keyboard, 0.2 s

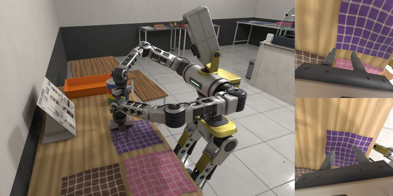R -156 593 1007, 1 100 0, 72 0 69, 59. L -141 672 786, 0 100 0, 93 0 36, 47. Base. Camera 760, 0 48 88, 100 0 0

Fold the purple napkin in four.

R> a13 f17 s4 e7 j1 x5 L> f8
